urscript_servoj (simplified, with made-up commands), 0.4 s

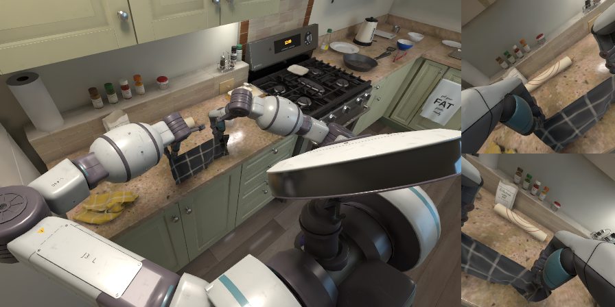R joints 81 48 -50 115 47 -90 51, 727 -196 1075, -1 0 -100, 100 1 -1, 0, tips 20 46 154, 31 61 154, 6 62 154. L joints 120 36 -100 112 58 -75 82, 725 32 1076, 0 0 -100, -100 0 0, 0, tips 19 -48 153, 30 -58 153, 5 -61 154. Torso joints 489. Base. Camera 32 287 1796, 55 -45 -71, -60 -80 4
right: servoj([1.4114, 0.8309, -0.8774, 2.0058, 0.8201, -1.5755, 0.8915])
right: rq_move(255)
right: set_thumb([0.020, 0.046, 0.154])
right: set_index([0.031, 0.061, 0.154])
right: set_middle([0.006, 0.062, 0.154])
left: servoj([2.1026, 0.6353, -1.7445, 1.9551, 1.0083, -1.3127, 1.4274])
left: rq_move(255)
left: set_thumb([0.019, -0.048, 0.153])
left: set_index([0.030, -0.058, 0.153])
left: set_middle([0.005, -0.061, 0.154])
set_torso([0.489])
set_base([0.000, 0.000, 0.0000])

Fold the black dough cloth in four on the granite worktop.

right: servoj([1.4434, 0.7694, -0.8924, 1.8662, 0.8588, -1.5876, 0.8215])
right: set_thumb([0.026, 0.083, 0.137])
right: set_index([0.028, 0.037, 0.143])
right: set_middle([0.007, 0.051, 0.148])
left: servoj([2.0804, 0.5939, -1.7347, 1.8168, 1.0939, -1.2841, 1.3196])
left: set_thumb([0.026, -0.084, 0.136])
left: set_index([0.028, -0.037, 0.143])
left: set_middle([0.007, -0.051, 0.148])
set_torso([0.488])
